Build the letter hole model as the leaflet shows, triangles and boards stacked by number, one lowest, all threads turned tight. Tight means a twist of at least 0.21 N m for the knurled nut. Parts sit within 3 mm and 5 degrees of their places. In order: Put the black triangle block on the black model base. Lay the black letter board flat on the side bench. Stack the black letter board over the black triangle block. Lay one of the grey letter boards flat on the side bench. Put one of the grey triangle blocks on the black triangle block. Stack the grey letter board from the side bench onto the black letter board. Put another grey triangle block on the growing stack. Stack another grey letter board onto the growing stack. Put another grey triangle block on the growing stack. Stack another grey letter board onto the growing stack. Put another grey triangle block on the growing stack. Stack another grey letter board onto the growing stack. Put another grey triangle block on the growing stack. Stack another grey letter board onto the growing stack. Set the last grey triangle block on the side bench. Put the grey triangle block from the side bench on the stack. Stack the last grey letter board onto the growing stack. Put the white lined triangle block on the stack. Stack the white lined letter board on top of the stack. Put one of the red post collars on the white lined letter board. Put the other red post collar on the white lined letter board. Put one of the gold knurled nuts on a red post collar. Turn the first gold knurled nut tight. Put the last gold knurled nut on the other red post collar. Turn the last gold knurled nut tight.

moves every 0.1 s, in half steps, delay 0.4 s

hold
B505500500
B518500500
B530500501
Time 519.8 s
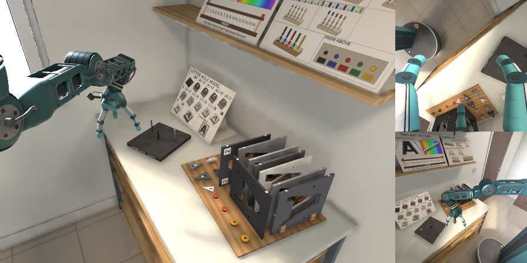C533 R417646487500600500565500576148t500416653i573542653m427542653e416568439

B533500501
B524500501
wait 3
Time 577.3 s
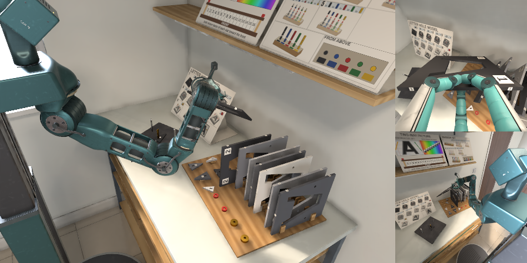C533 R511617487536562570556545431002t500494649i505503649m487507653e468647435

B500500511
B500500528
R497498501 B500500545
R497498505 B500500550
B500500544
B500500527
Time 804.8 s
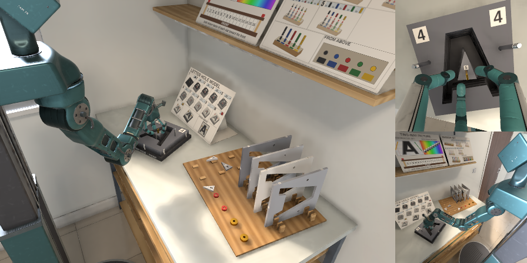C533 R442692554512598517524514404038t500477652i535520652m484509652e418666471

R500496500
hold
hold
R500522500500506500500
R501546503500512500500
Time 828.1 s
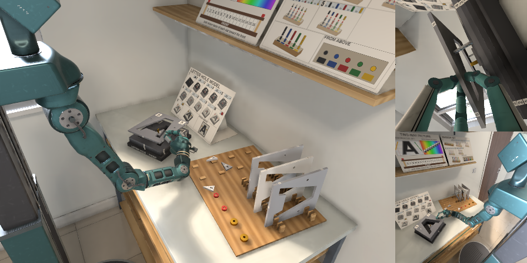C533 R462688536449494586424550458001t500494652i513508652m495503651e427674444

R502498496
hold
R503498499
R501498503
R499498502
R496500500
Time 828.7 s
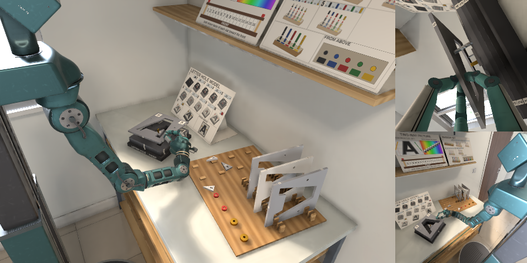C533 R462688536450495586424550459001t500494652i513508652m495503651e427675444

R494500499
R497498497
R498498495
R499500493
R501500492
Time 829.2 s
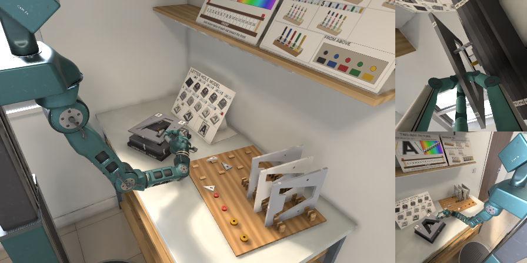C533 R461688536450495586424550459001t500494652i513508652m495503651e427675444

R502498494
R503498497
R501498498
R498498499
hold
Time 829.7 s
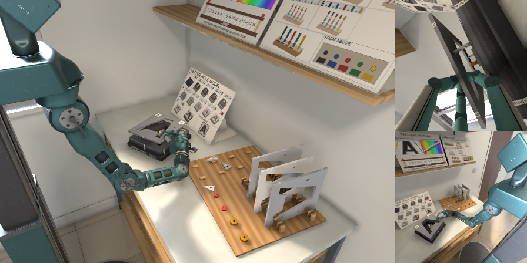C533 R462688536450495586424550459001t500494652i513508652m495503651e427675444

hold
hold
R499506497
R499510497
R499508497
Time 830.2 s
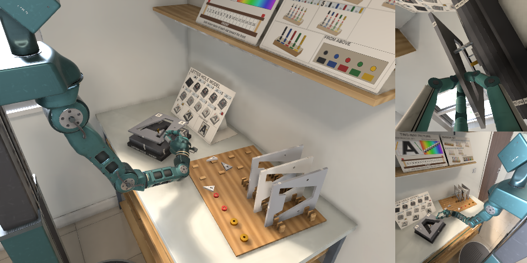C533 R462688536450495586424550459001t500494652i513508652m495503651e427675444

hold
R499502497
hold
Rt500516489i477487486m521488483
Rt500489498i498499501m490506500
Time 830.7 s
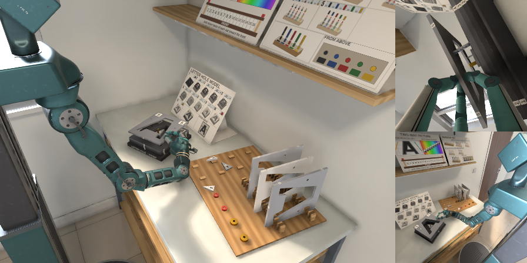C533 R462689536450494586424550459001t500494652i513508652m495503651e427674444

hold
Rt500488497i496498500
Rt500487498i494497499m489506501
Rt500486500i493496498m490506502
Rt500495502i493496496m495503501
Rt500504503i495497495m500500501
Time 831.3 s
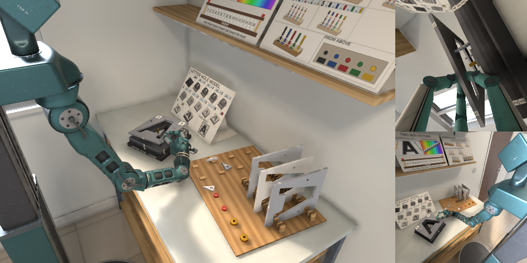C533 R462689536450494586424550459011t500487650i514508654m490506651e427674444

Rt500508502i499499496
Rt500506502i501501497m502499500
Ri503501499
Ri503502501
Rt500501500i503502503
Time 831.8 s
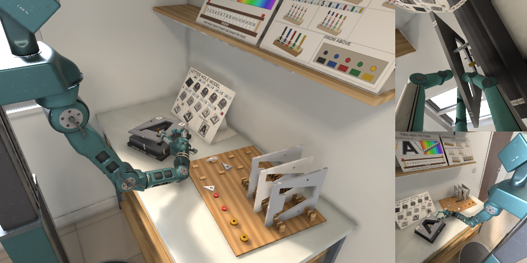C533 R462689536450494586424550459024t500475651i510506652m479512652e427674444

R499502497i500500504
R493502491i497498502
R484502480i496497502
R482500477i494497499
R482500477498498499500i495497497
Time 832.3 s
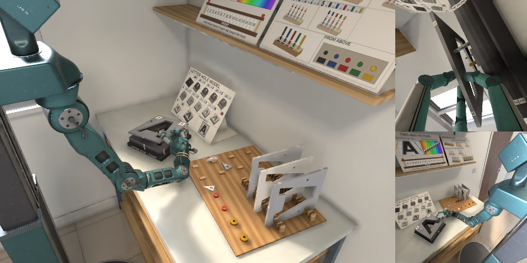C533 R462689536450494586424550459022t500481653i514508651m481511652e427674444

R488502486487498495500t500501499i497498496
R495504496477500488500t500502498i502501497
R498504499472500484500t500504498i504502498
R499504502472500484500t500504498i503502497
R499504502471502486500t500504499i502501498
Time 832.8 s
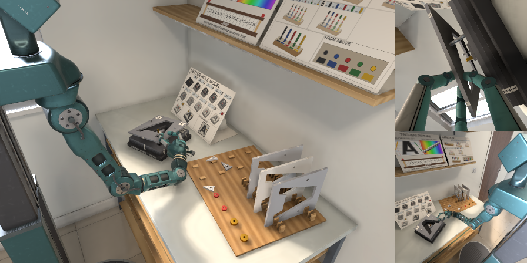C533 R458690531450495586424550458020t500480653i511506654m481511652e423677440

R498504504469502485500i501501501
R498506504470500483500
R500506500472500484500
R505504487481500490500
R513502475487500495500t500495502i495497500
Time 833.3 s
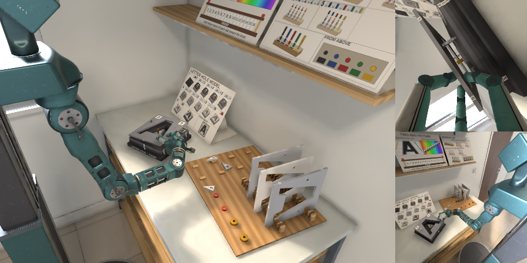C533 R458691531451522584430548447020t500483651i513508650m481511652e419678437

R514498478486500492500t500492503i491495500
R509498484481500490500t500495502i491495500
R502498494479500489500t500501500i489494498
R500498500479500489500t500504498i492495496
R498498504479500489500t500507497i495497495
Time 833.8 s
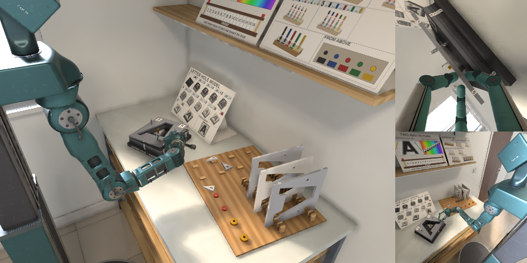C533 R459693528455545577436544437021t500484651i515509653m481511652e418678437

R499498502482500490500i504502498m501499500
R505492489490500493500t500501500i509505500
R514486473t500498501i509505500
R519482467t500495502i505503501
R518482468i500500501
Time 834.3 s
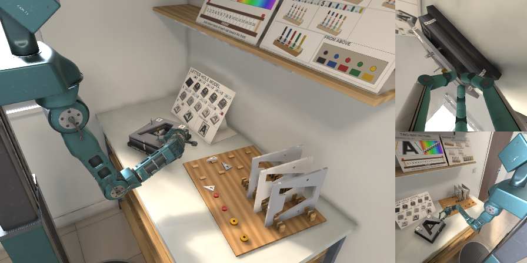C533 R460693526461563567440538430015t500482652i506504652m480511653e419678438

R510490481t500497501
Rt500498500i498499501
Ri498499500
hold
hold
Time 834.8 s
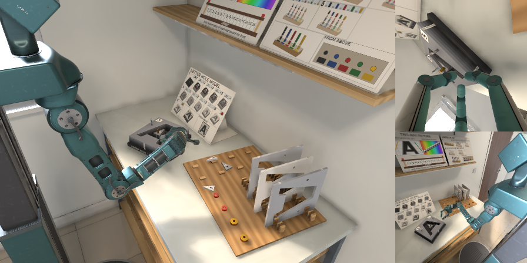C533 R464689519463567564441536428022t500480652i514508652m481511653e421678438

hold
R502500501
hold
R502500501
hold
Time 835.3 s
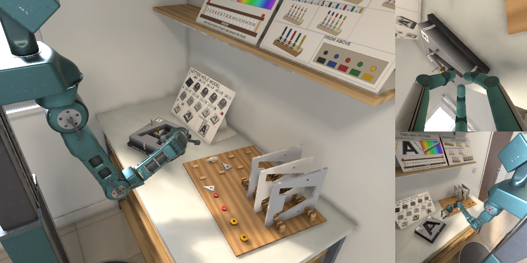C533 R464689519463567564441536428022t500479652i512507652m481511653e421678438

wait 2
Rt500497501i503502501m497502501
Rt500482505i517510506m484509505
Rt500460505i535520506m468519505
Rt500451501i552530500m460523502
Rt500458496i540523497m468519498
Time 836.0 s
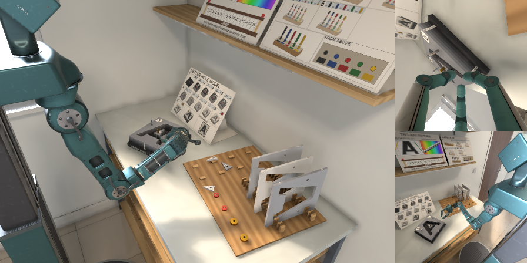C533 R464689519463567564441536428022t500479652i512507652m481511653e421677438

Rt500475494i529517493m474515494
Rt500491497
Rt500496499
Rt500499500
Rt500498500
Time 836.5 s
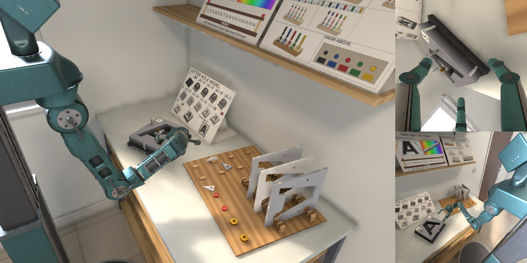C533 R464689519463567564441536428131t500423655i563537656m439535657e421677438

Rt500499499
R511498500497500497500t500509500i495497500m505497500
R532496503495498491500t500512500i490494500m509495500
R557496505491498485500t500511500i490494500m510494500
R581498504484500480500t500507500i490494500m509495500
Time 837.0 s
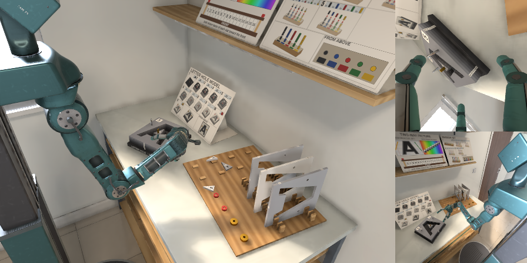C533 R464689519463567564441536428148t500416653i573542652m428542653e421677438

R596500499479500478500t500505500i490494500m509495500
R598504494477500477500t500504500i490494500m509495500
R597510487474500478500t500505500i490494500m509495500
R597514482473502482500t500507500i490494500m509495500
R594518477470502483500t500508500i490494500m510494500
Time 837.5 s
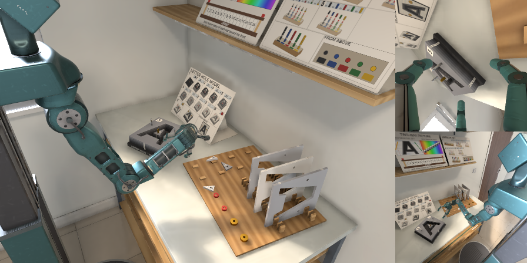C533 R479689520471576558446537424123t500430653i560535653m440535653e429674442

R592520472468500482500t500508500i490494500m510494500
R590518467468498484500t500508500i490494496m510494499
R588518461465496485500t500508499i490494491m510494493
R578516459465494485500t500508500i490494487m510494489
R567514459469494487500t500509500i490494488m511494486
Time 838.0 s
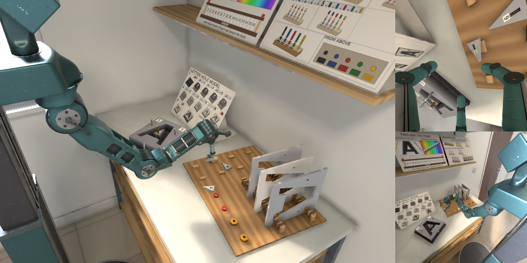C533 R505693515486592536451526416093t500440653i544526653m454527653e447664450

R552510465476496490500t500512494i496498494m509495490
R536506472482496492500t500512489i497498496m503498494
R521504481487496495500t500511486i497498498m503498498
R509502493t500511490
Rt500509497i495497497m508495497
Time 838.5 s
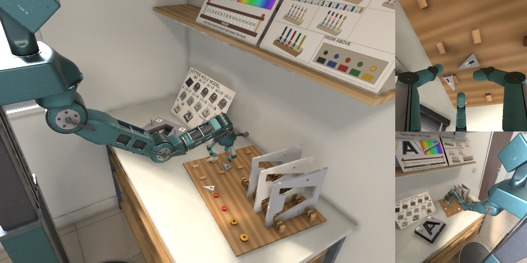C533 R527698504497600507457505410059t500453653i528516639m471517640e461649455

Rt500497503i499500500m501500500
Rt500499499
Rt500500497
R500502500t500502497i498499499m502499499
R499516497t500508495i488493493m512493493
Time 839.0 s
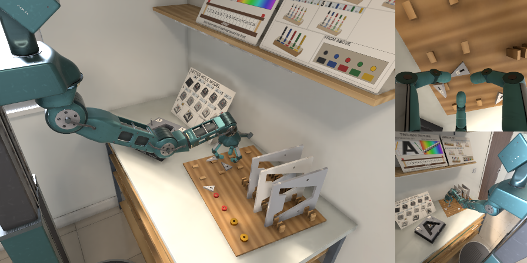C533 R531699501500600500459500409038t500471639i523513635m478513635e464645456

R499532497t500502499i501501500m499501500
R499542497i504502502
R501540498m493504504
R501538498
R500534500
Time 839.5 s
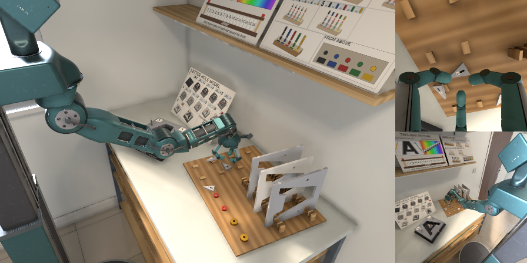C533 R531701501500600500459500409029t500473635i518511633m482510633e464645456

R500524500
R500516500
R500512500
R500510500
hold
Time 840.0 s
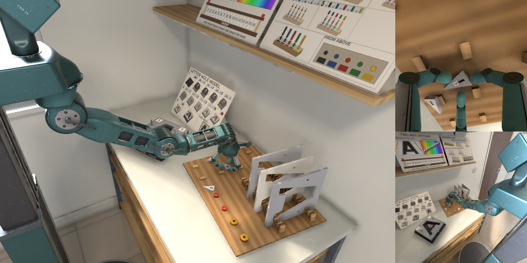C533 R531711500500600500459500409040t500471636i524514636m476514636e464645456

hold
Rt500504500i498499500m502499500
Rt500506500i496498500m504498500
hold
Rt500504500i496498500m504498500
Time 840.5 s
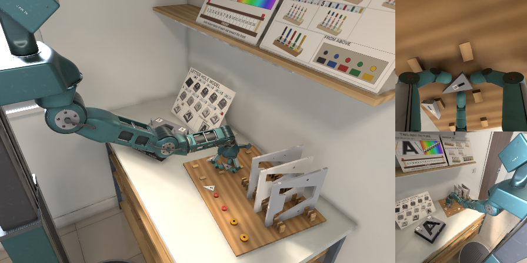C533 R531713500500600500459500409040t500471636i524514636m476514636e465644456

Ri496498501m504498501
Rt500502501i496498501
Rt500503500i496498500m504498500
Rt500501500i499500500m502499500
Rt500502498i496497497m504497497
Rt500505496i491495494m509495494
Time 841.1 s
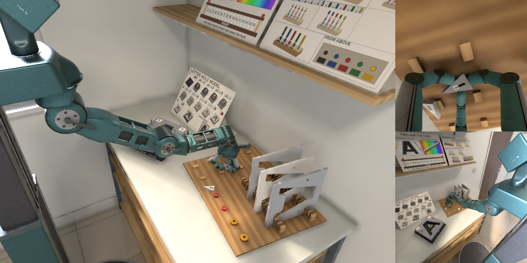C533 R531713500500600500459500409029t500478636i520512636m480512636e465644456

Rt500508495i488493492m512493492
hold
Rt500507496
hold
hold
hold
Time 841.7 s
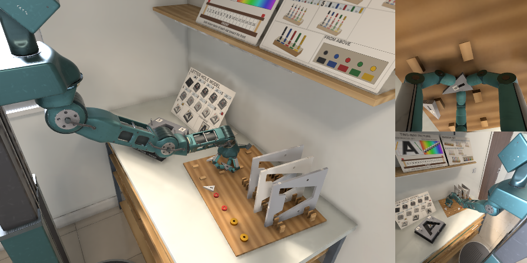C533 R531713500500600500459500409025t500479636i517510635m482511636e465644456

R500494500
R500480500
R500458500t500506496i492495495m509494494
R498444499
R498460499
hold
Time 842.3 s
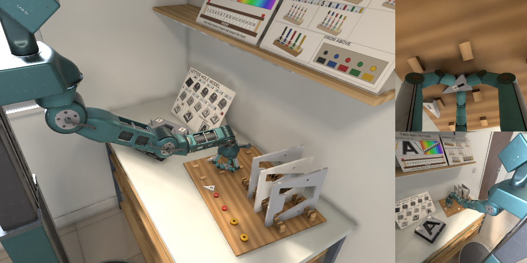C533 R531711500500600500459500409025t500479636i517510635m482510636e464644456

hold
R502500501
hold
hold
R496492514495480491500
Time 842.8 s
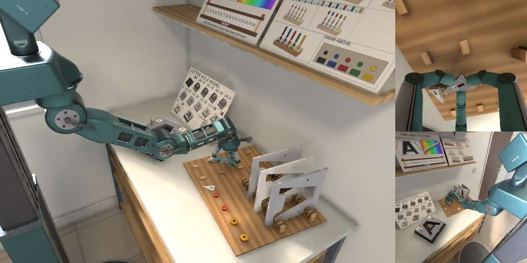C533 R531704500500600500459500409025t500479636i517510635m482510636e464646456

R493484527488456482500
R486480544479432472500
R481478555474416465500i492495496m509494495
R476480562470408463500m509493495
R474484561469408465500t500508495i491494495m510493494
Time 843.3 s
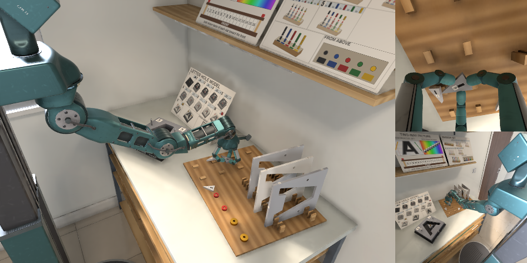C533 R530703502505600498469499405025t500479636i517510635m482510636e464645457

R471490557470408468500i491494494m510492493
R469492557469408470500i491494494m510492493
R467490558469408470500i491494494m510492493
R464490559468406469500i491494494m510492493
R460488559467404471500i491494494m510492493
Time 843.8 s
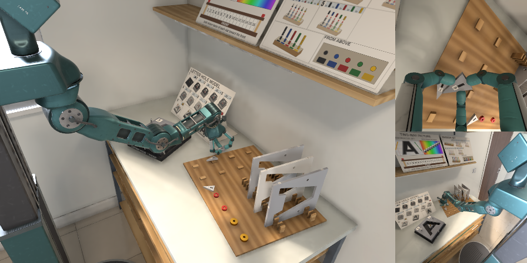C533 R526697517542591492541473413025t500479636i517510636m482510636e457646466

R457486560466404473500i491494494m510492493
R453484560463404474500i491494494m510492492
R449482559463406474500i491494494m510492492
R443480556464408476500i491494494m510492492
R440482550464408478500i491494494m510492492
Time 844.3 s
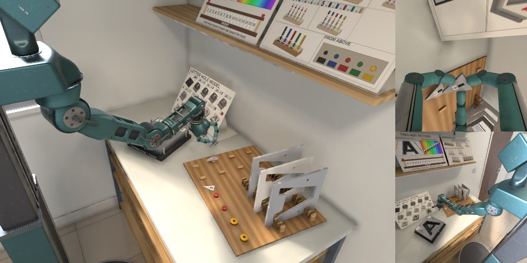C533 R516694533564575516577438484025t500479636i517510636m482510636e448649473

R436482549461410479500t500508494i491494494m510492492
R433482545461410479500i491494494m510492493
R430482542460412481500i491494494m510492492
R427480539459414483500i491494494m510491493
R422476534461414484500i491494494m510491493
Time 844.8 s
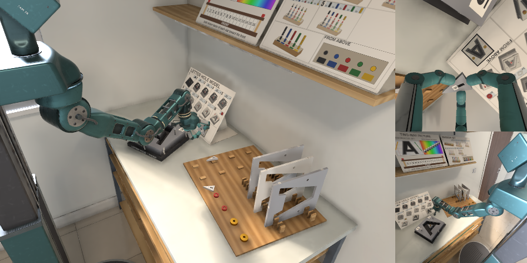C533 R499689550551572546532434568025t500479636i517510636m482510636e439649481

R421476527461414485500i491494494m510491493
R417484517458416487500i491494495m510491493
R412490508455416489500i491493495m510491493
R408500496451414492500i491493494m510491492
R410504488450416494500i491493494m510491493
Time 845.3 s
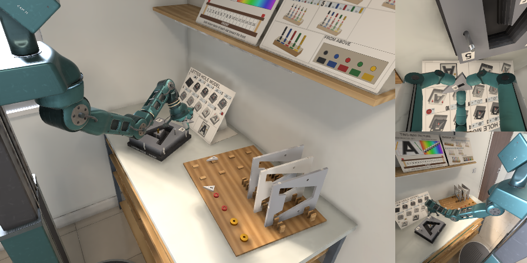C533 R480684559527583550465460585025t500479636i517510636m482510636e432647487

R418508483454424496500i491493494m510491493
R433504485462434497500i491493494m510491493
R450502485470450498500i491493494m510491493
R465502490479464498500i491493494m510491493
R483502493487480499500i491493494m510491493
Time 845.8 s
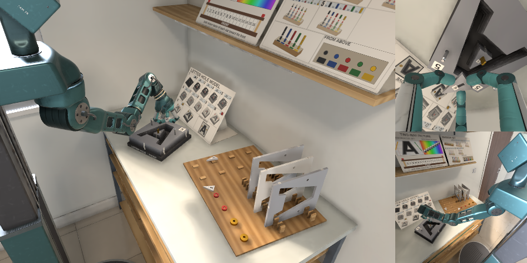C533 R454683557504598518407497536025t500479636i517510636m482510636e419646492

R494500498i491493494m509491493
Ri492493494m509491493
Ri492493494m509490492
R501502498i492493494m509490492
R501512498504500502500i492493494m509490492
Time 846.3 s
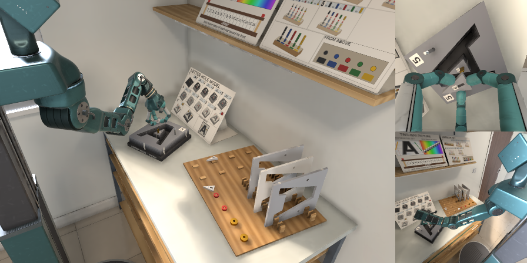C533 R446684554503600502400503508025t500479636i517510636m482510636e415647493

R501524498i492493494m509490492
R501528498503502503500i492493494m509490492
R501528498505502504500i492493494m509490492
R501528498i492493494m509490492
R501526498i492493494m509490492
R500520500i492493494m509490492
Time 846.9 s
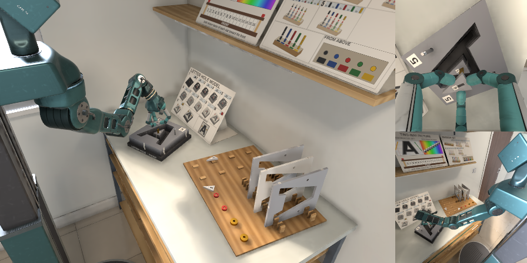C533 R446686554502600503400502508025t500479636i517510636m482510636e415649492

R500514500i492493494m509490492
R500512500i492493494m509490492
R500512500i492493494m509490492
Ri492493494m509490492
R500502500t500509494i492493494m509490492
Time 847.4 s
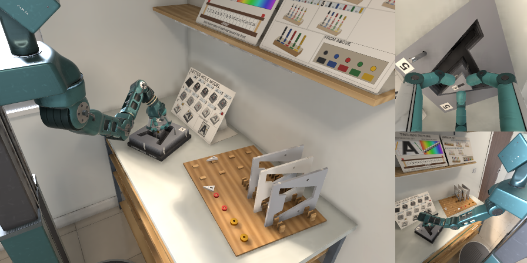C533 R446693554500600505400500509025t500479636i517510636m482510636e415651489

Ri492493494m509490492
Ri492493494m509490492
Ri492493494m509490492
R500510500i492493494m509490492
R498520499i493493494m509490492
R498522499i493493495m509490492
